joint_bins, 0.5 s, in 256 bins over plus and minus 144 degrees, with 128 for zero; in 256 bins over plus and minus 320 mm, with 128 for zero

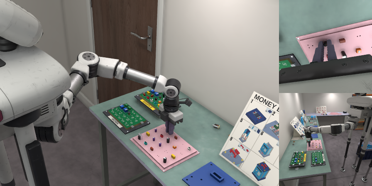R joints -37 99 103 96 83 76 -49, 767 -93 27, 1 0 -100, -15 -99 0, 11. Torso joints 601. Base. Camera -142 -839 953, 59 61 -53, 72 -69 1

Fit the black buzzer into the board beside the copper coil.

122 131 125 132 126 130 130 0 128 128 128 128
